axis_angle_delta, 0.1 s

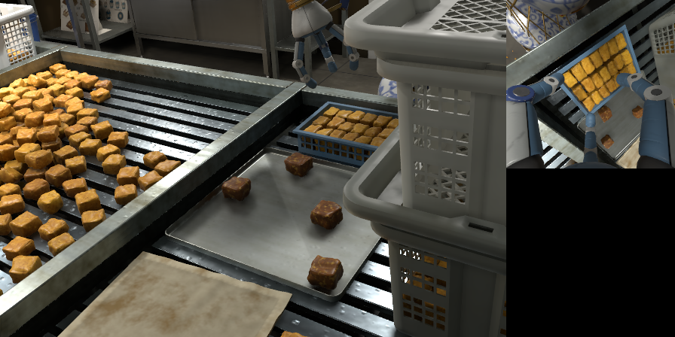R 380 -105 149, 0 42 -91, 87 45 21, 88, tips 0 -52 147, 45 26 147, -45 26 147. Base. Camera 1372 420 590, -68 -52 -51, -56 82 -10

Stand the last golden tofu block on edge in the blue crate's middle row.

position: -2.1 0.2 2.7; rotation: -1.00 0.02 0.07 7.4; gripper: 8.9; thumb: 0.0 0.0 0.0; index: 0.1 0.1 0.0; middle: -0.1 0.1 0.0
base: 0.0 0.0 0.0
